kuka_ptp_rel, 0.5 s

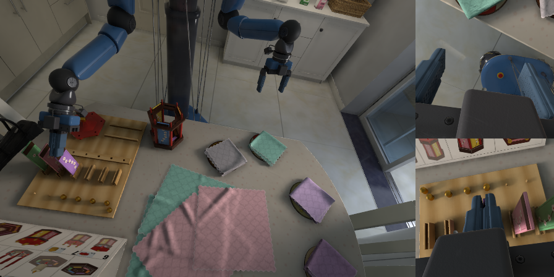R joints 30 6 79 18 -39 -24, 583 -453 166, 73 -19 -65, -26 -97 0, 4. L joints 29 -14 126 7 -99 -27, 365 340 243, 26 0 -97, 0 -100 0, 94. Torso joints 816. Base. Camera 965 -120 768, -55 22 -81, 16 98 15

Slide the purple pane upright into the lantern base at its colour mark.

R: PTP_REL {A1 -0.29, A2 -1.03, A3 7.20, A4 -2.50, A5 -5.77, A6 3.48}
R: GRIP(0.0)
L: PTP_REL {A1 0.08, A2 -0.02, A3 0.01, A4 0.04, A5 0.01, A6 -0.07}
